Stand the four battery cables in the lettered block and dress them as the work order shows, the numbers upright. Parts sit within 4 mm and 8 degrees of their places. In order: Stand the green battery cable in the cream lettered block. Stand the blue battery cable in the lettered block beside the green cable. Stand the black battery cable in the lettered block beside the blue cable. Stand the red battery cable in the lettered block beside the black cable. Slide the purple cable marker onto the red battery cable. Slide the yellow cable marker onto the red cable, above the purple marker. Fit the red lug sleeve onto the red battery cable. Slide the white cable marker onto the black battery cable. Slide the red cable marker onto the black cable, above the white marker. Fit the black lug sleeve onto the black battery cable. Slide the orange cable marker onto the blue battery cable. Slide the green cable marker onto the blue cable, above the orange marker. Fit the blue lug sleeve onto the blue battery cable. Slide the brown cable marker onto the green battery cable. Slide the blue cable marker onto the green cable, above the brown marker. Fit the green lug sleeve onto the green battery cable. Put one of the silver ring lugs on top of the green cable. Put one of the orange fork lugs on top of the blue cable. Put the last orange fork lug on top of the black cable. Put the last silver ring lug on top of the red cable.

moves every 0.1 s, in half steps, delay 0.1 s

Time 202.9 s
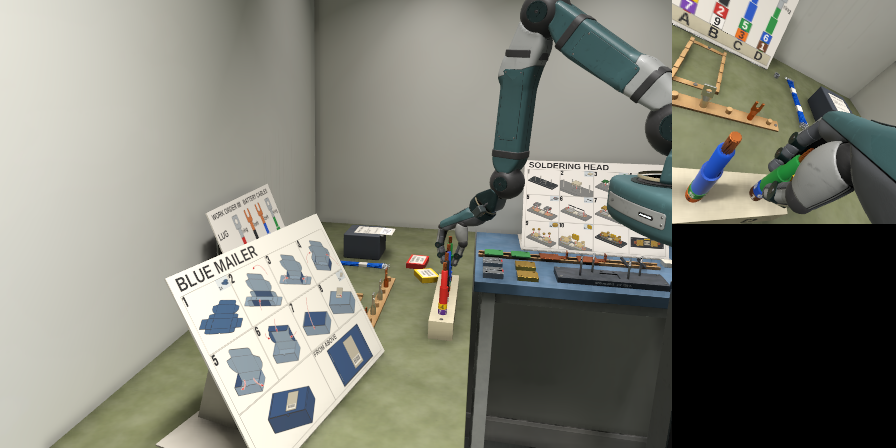C514 R571604584492600496432498573013t515533625i524561625m507560625e606465560

Rt500491500i500509500m500509500
Rt500493500i499506500m500507500
Rt500496500
hold
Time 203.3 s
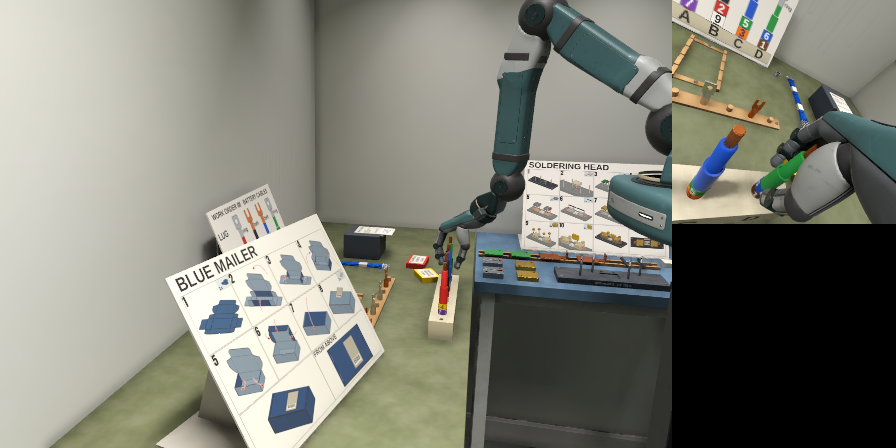C514 R571604584492600496432498573028t515526625i524568625m507568625e607465560

R500496500t500505500i500495500m500495500
R500478500
R500454500t500505500
R500426500t500504499m500499500
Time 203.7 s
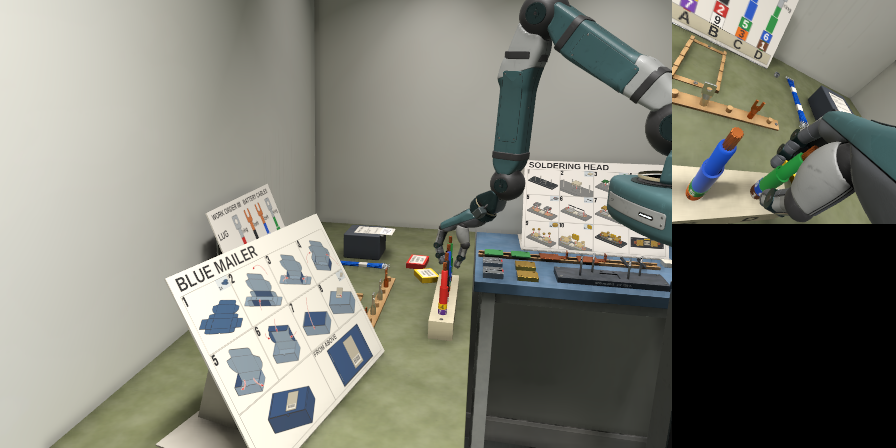C514 R571599585492600496432497573019t515530625i524564625m507564625e609461558

R498406500t500501500
R498394498502496498500t500504499i500498500m500498500
R494394497505490495500t500507498i499496499m499496499
R477408493509480493500t500499500i500499500m500499500
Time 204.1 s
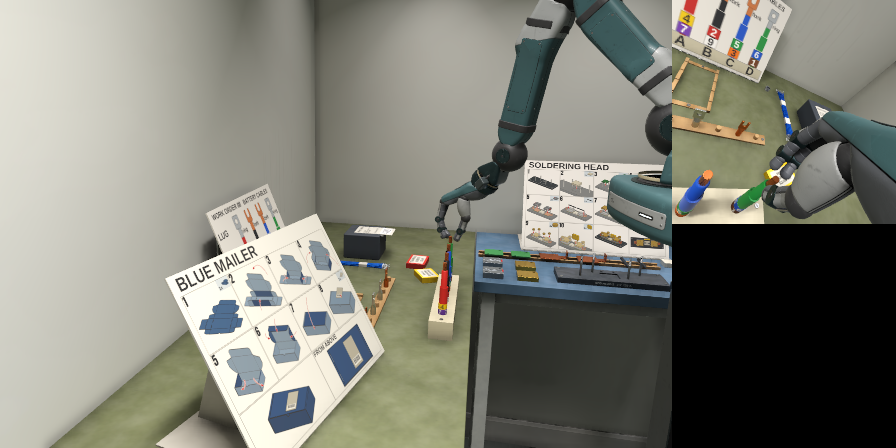C514 R571581584493600497431497572015t516533624i524562625m507563625e622445546

R453434488511472491500i500501500
R435480484513468491500
R427522483513466491500
R430548482515466492500
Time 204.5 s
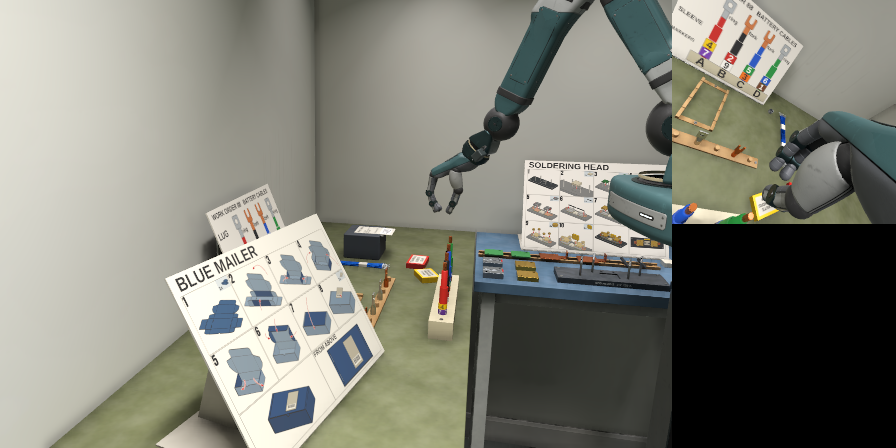C514 R561571582498600505417496556016t515531624i524562625m507562625e621444542

R432558482515466492500
R436562480515466494500
R436564480517466494500
R434568480517466494500
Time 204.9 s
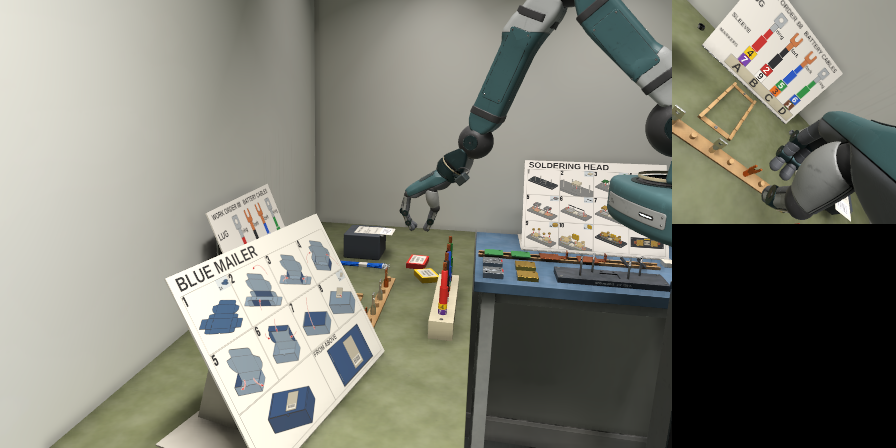C514 R548583580502599516406497534017t515531624i524563625m507562625e607454545

R432570480517466494500
R434572480517468494500
R438572481515472496500
R456562485510480497500
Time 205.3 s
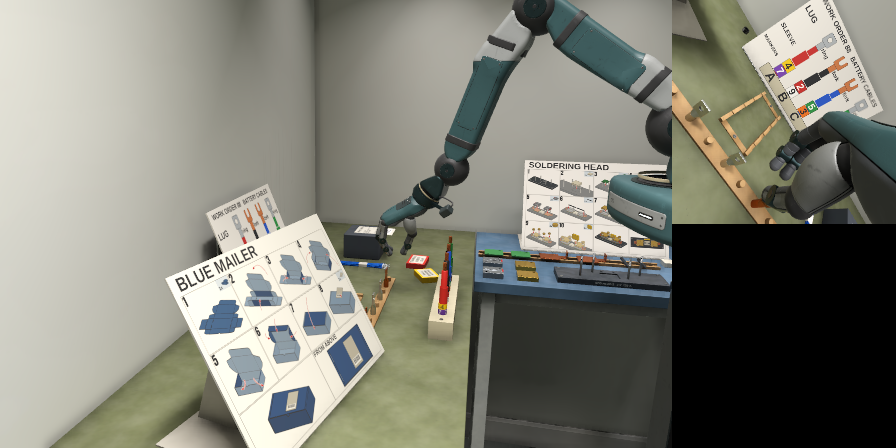C514 R532600576502596529400500508017t515531624i524563625m507562625e594469546

R477548491508488499500
R493526495504494500500
hold
hold
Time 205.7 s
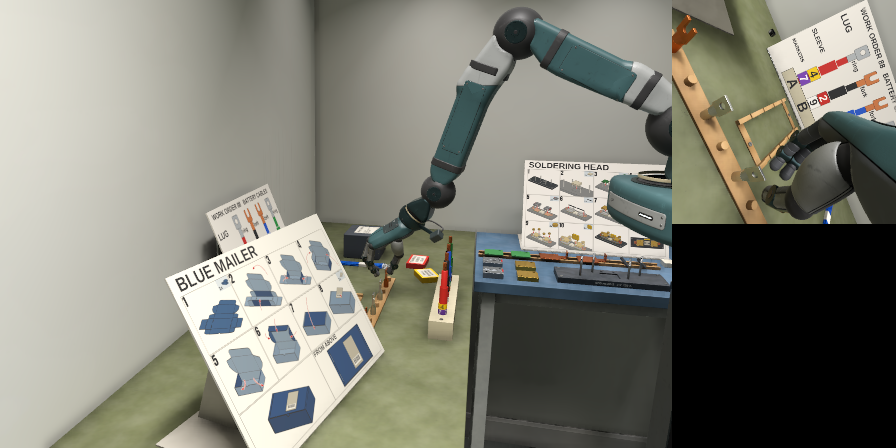C514 R529606575501595533400500502017t515531624i524563625m507562625e590475546

hold
R495514495500498500500
R491530493t500504500i500496500m500495500
R493536493
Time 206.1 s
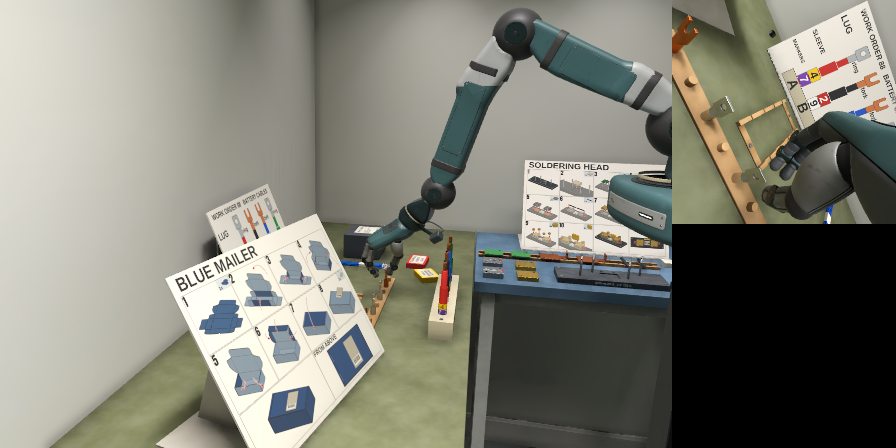C514 R529608575500594533400500501017t515531624i524563625m507562625e589477546

R497532496t500504500i500496500m500495500
R498520498t500504500i500496500m500495500
Rt500504500i500496500m500495500
Ri500495500m500495500
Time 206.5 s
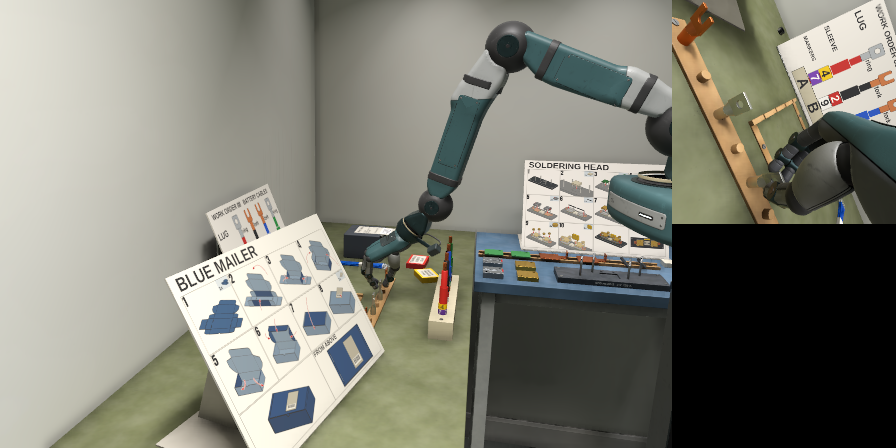C514 R528614574500595533400500501004t516537624i524557625m507555625e587481547

Rt499504500i500495500m500496500
Rt499504500i500495500
Rt500503499i500499499m499499499
Rt501507497i499498498m499497497
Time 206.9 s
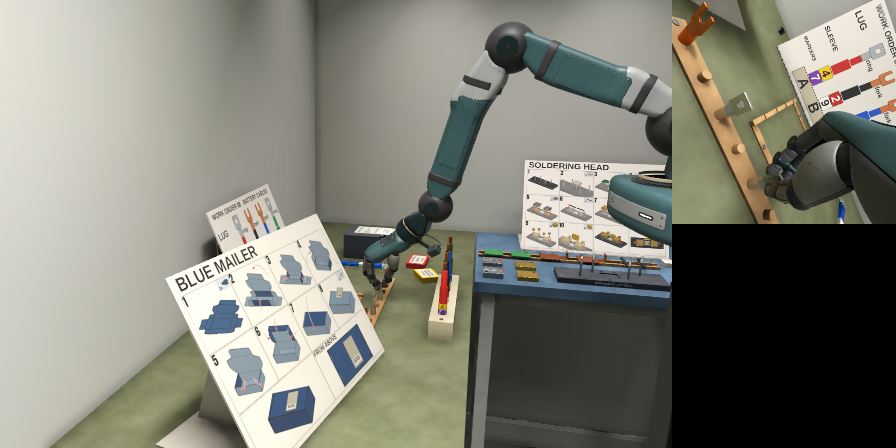C514 R528614574500595533400500501000t515538625i524553626m507552626e587481547

Rt502511496i498497498m499494497
R500496500
R500480500i499495499
R502458500t501509497i499495498
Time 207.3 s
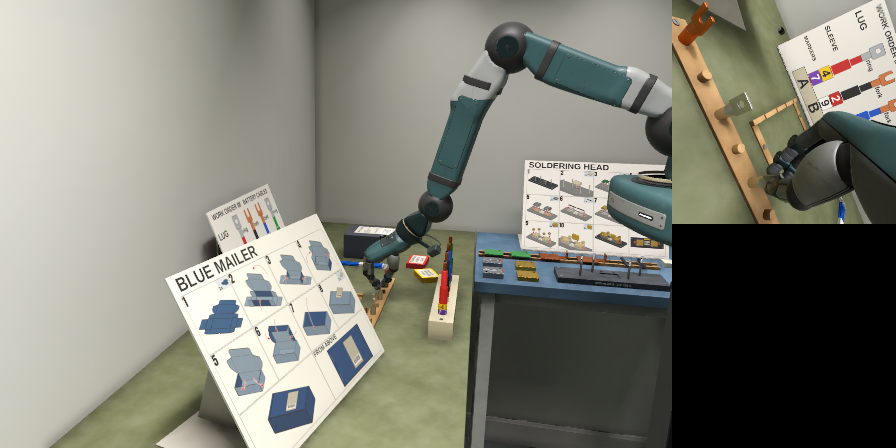C514 R528613574500595532400500501000t516540624i523554625m506552625e587480547

R518434504500502500500
R535418510500504500500t500509497
R557420515500508500500
R572428521500510500500
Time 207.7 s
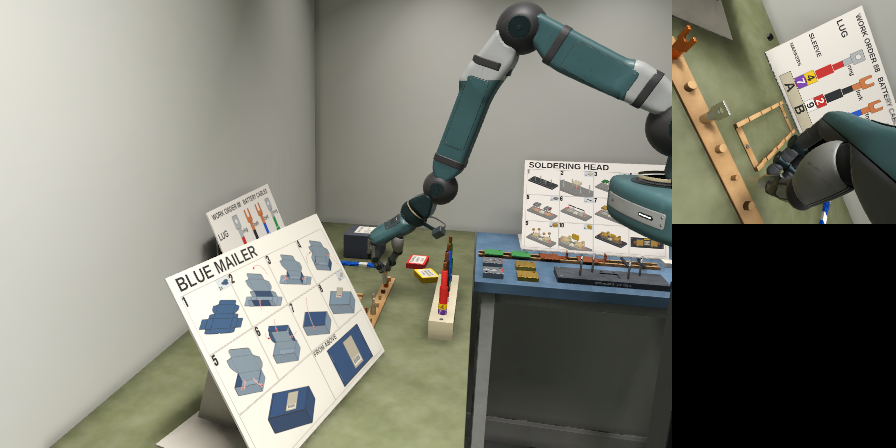C514 R533599575500594533400500503000t516540624i523554625m506552625e596466545

R582436522500512500500
R586438524500514498500
R588440525500514498500
R586440524500514498500
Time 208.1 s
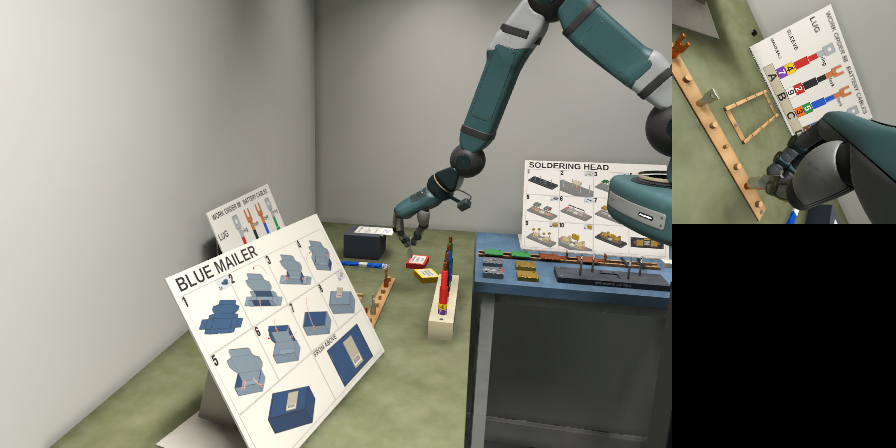C514 R550585579503595533401499512000t515540624i523554625m506552625e610452544

R584442524500516498500
R580448526500516498500
R562472519500512500500
R541498515500508500500
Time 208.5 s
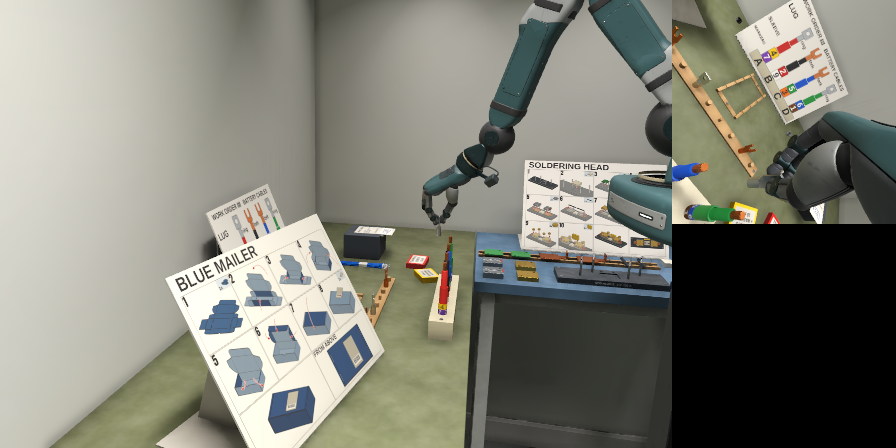C514 R568574583507595532403499523000t515540624i523554625m506552625e623443542

R519508510
hold
hold
hold
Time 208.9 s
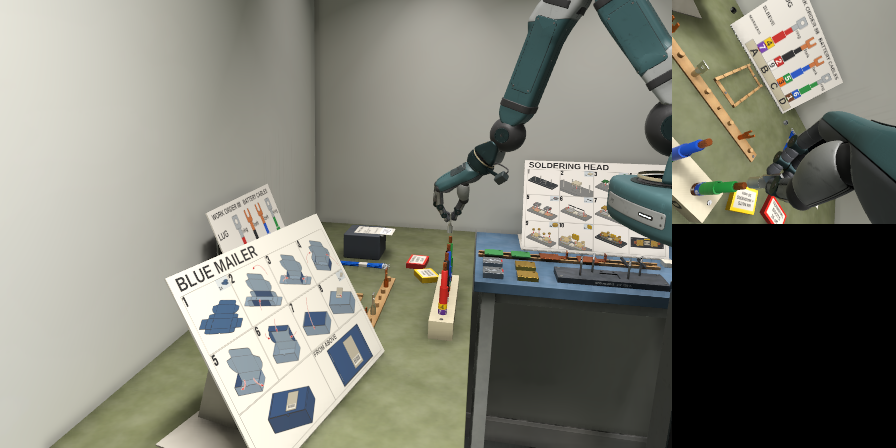C514 R570575584508594532403499524000t515540624i523554625m506552625e623443543

R500500500500500498500
R500504500500498496500
R500506500501496494500
R500508500501496494500
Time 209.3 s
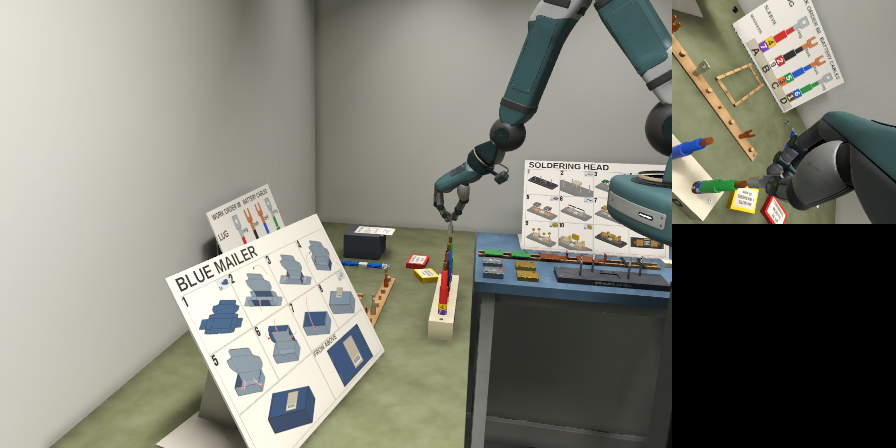C514 R570575584509594532403502523000t515540624i523554625m506552625e623444543

R500510500500496496500
R500510500
R500510500
R500510500
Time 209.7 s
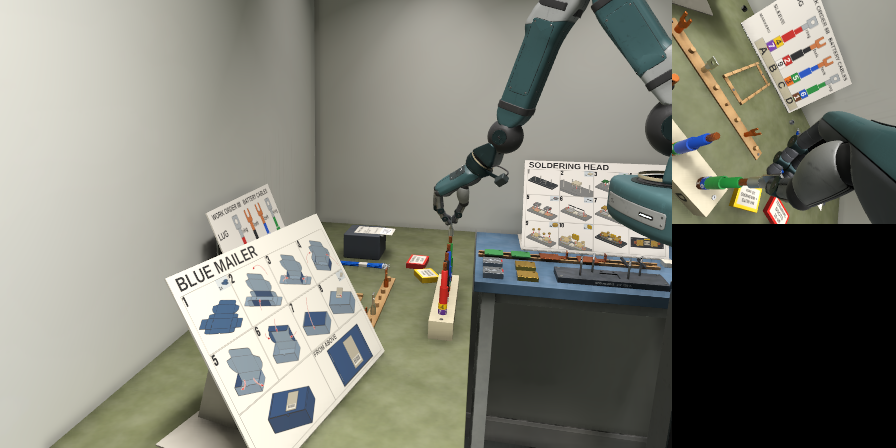C514 R570577584510594533402504521000t515540624i523554625m506552625e621445544

R500508500
R498504500
R500502500
hold
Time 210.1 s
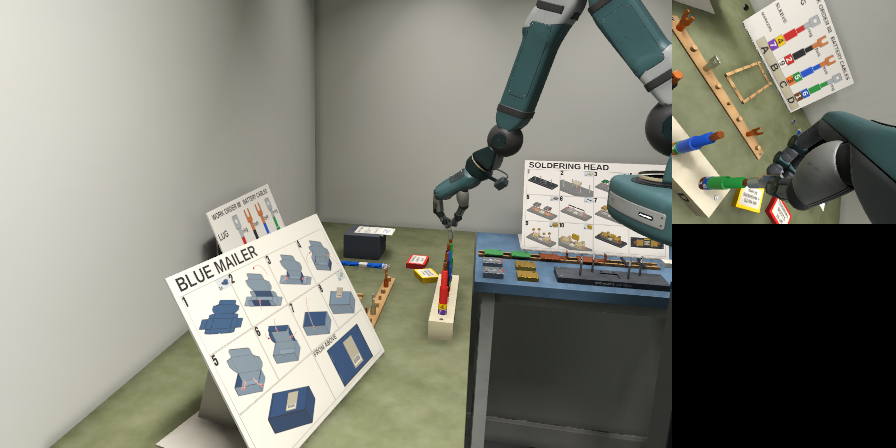C514 R570579584510594533402503521000t515540624i523554625m506552625e620445545

hold
R500510500t500506498i500497499m500496498
R500518500t500502499i500499499m500499499
R500514500t500499500i500501500m500501500
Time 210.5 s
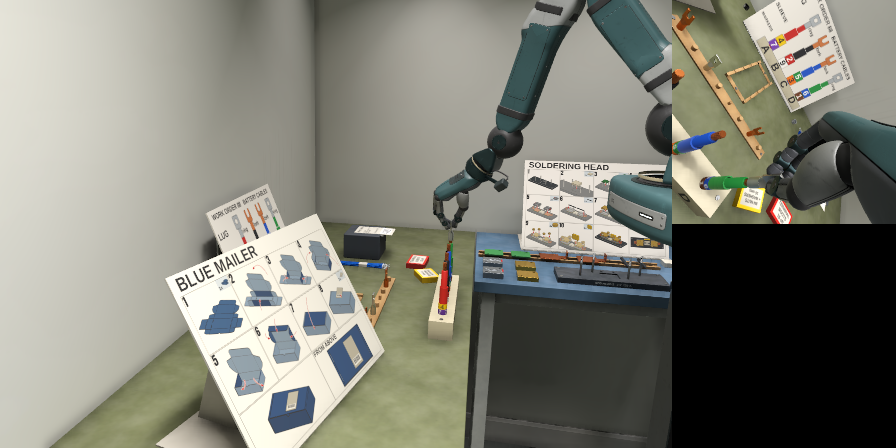C514 R570581584510594532402504521000t515539624i524554625m506552625e619447546

Rt500497500i500503500m500503500
Rt500495500i500505500m500505500
Rt500492500i500508500m500511500
Rt500494500m500509500
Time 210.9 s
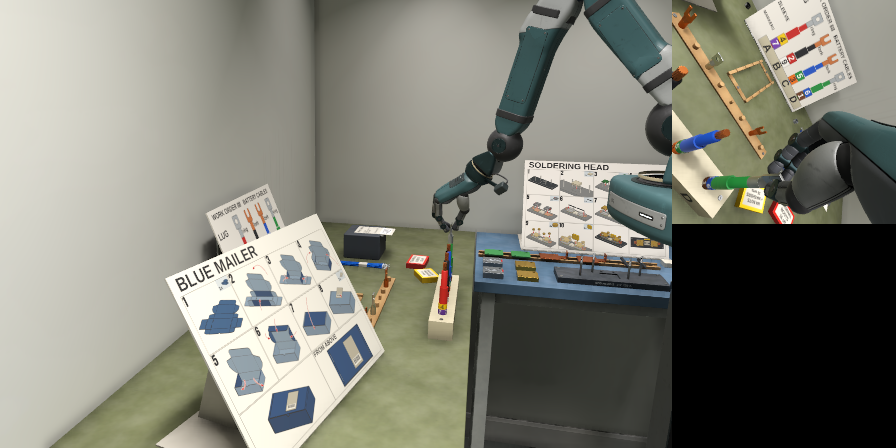C514 R570581584510594533402503521009t515534624i523559625m506558625e618447546

Rt500497500m500505500
R500496500
R500478500
R496460500
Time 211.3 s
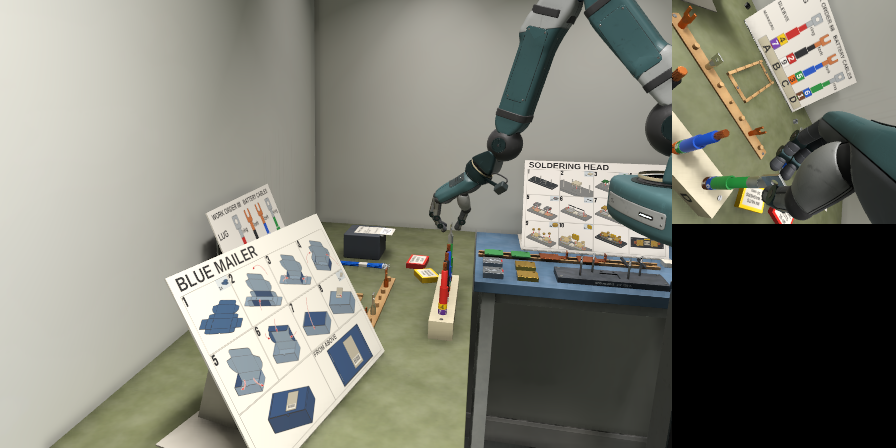C514 R570578584510594533402503521017t515531624i523563625m506563625e620446545

R485462494498498500500
R469476492498498502500
R445500504496498502500
R425518517496500503500
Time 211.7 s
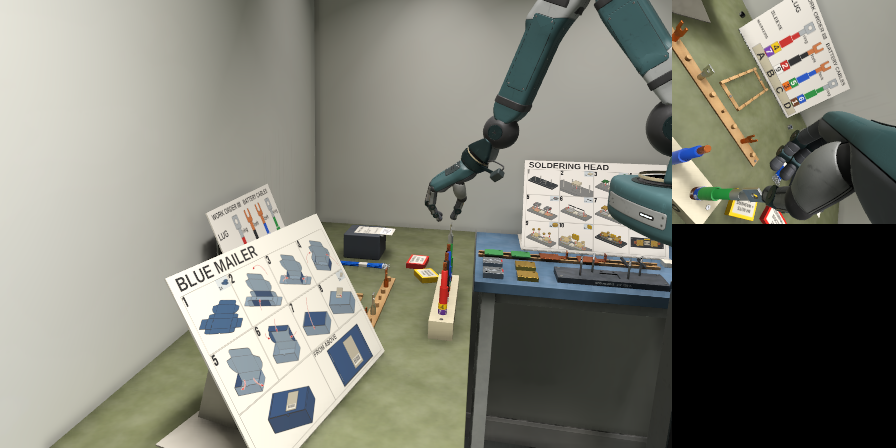C514 R564574584509595531402503520017t515531624i523563625m506563625e621444542

R420524529496502503500
R424520531496504503500
R430520532494506503500
R432528532494506503500
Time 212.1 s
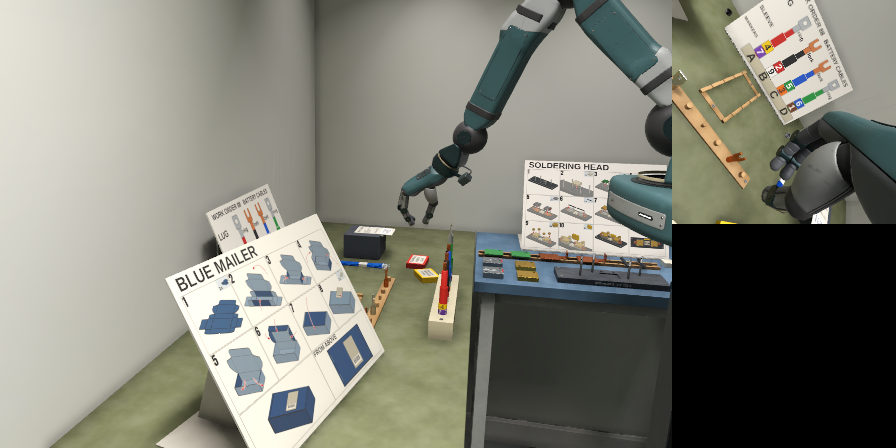C514 R548579590508596527403502522017t515531624i523563625m506563625e611452547

R434550532496508503500
R440574529495508505500
R459592521495508505500
R478596512496508503500
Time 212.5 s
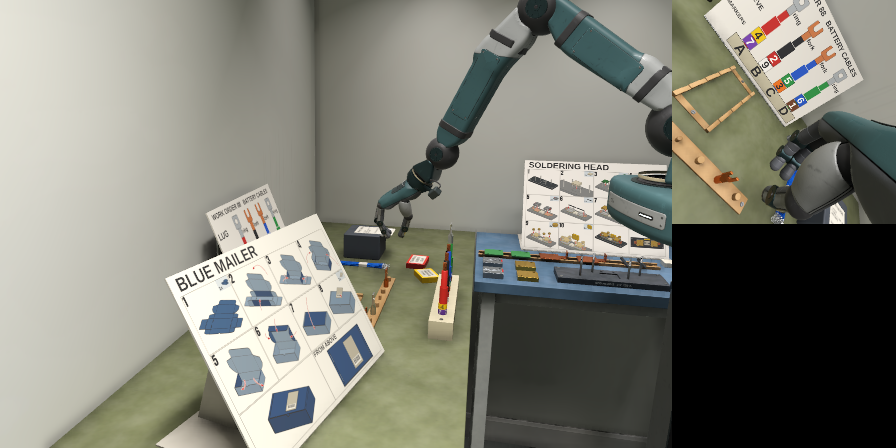C514 R535596597507597522404501528017t515531624i523563625m506563625e600467554

R492580503496506503500
R498556500498504502500
R500528498500502502500
R502510500
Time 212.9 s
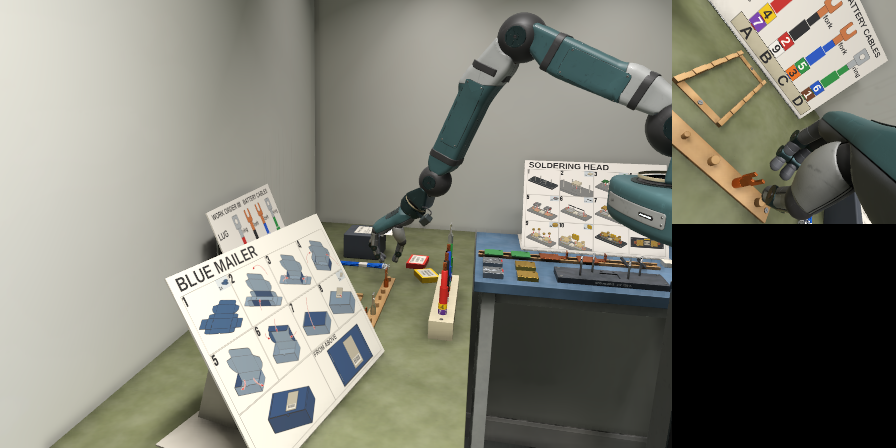C514 R535606597507598520405500531017t515531624i523563625m506563625e595476557

hold
hold
R495514495
R491528493500498500500t500504500i500497500m500495500
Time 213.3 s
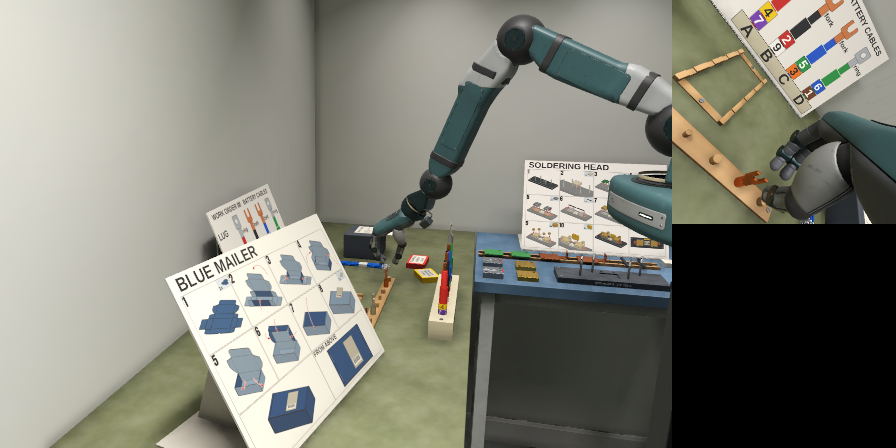C514 R534607597506598520405500531017t515531624i523563625m506563625e595477558

R493536495
R494532499t500504500i500497500m500495500
R498522498t500504500i500496500m500495500
Rm500495500
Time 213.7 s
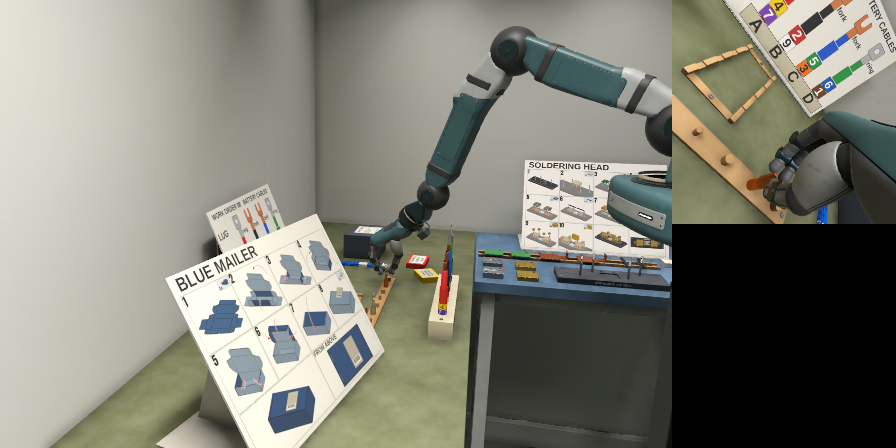C514 R533614596506598520405500530006t515536624i524559625m506556625e592483558

Rt500503500i500496500m500495500
Rt500504500i500496500m500495500
Ri500496500
Rt499499500i500496500m500499499
